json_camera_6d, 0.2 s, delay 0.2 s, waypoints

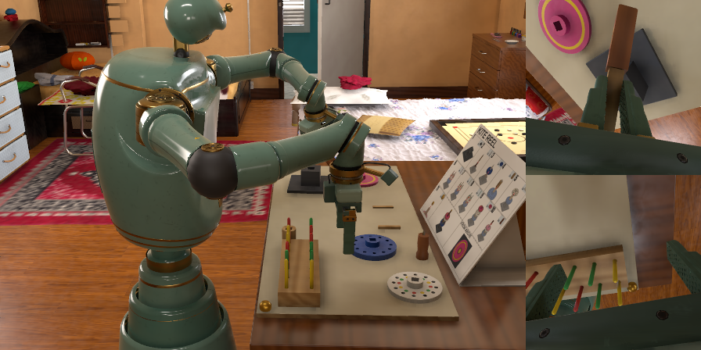R 168 122 1229, 2 94 35, -1 35 -94, 110. L 184 -81 1827, 22 75 62, -78 52 -35, 15. Base. Camera 730, -3 -94 -35
{"right": {"position": [0.168, 0.122, 1.229], "rotation": [1.000, -0.015, -0.015, -0.009, 0.347, -0.938], "gripper": 0.110}, "left": {"position": [0.184, -0.081, 1.827], "rotation": [0.584, 0.412, -0.699, -0.782, 0.516, -0.350], "gripper": 0.015}, "base": [0.000, 0.000, 0.000]}

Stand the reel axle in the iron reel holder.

{"right": {"position": [0.168, 0.123, 1.229], "rotation": [1.000, -0.025, -0.011, -0.001, 0.357, -0.934], "gripper": 0.110}, "left": {"position": [0.174, -0.100, 1.836], "rotation": [0.405, 0.648, -0.645, -0.903, 0.394, -0.170], "gripper": 0.000}, "base": [0.000, 0.000, 0.000]}
